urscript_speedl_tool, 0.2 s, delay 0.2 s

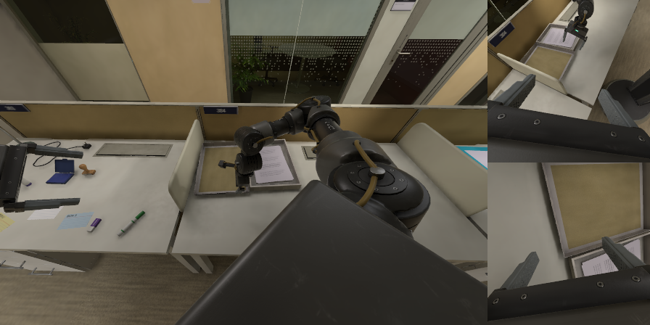R -29 592 455, -23 91 35, -7 -37 93, 110. L -398 300 237, 64 62 45, 31 33 -89, 110. Camera 761, 0 73 69, 100 0 0

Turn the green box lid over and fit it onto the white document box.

speedl(in_tool([0.002, 0.000, -0.001, -0.01, 0.00, -0.02]), a=5) # right
rq_move(0) # right
speedl(in_tool([0.000, 0.000, 0.000, 0.00, 0.00, 0.00]), a=5) # left
rq_move(0) # left
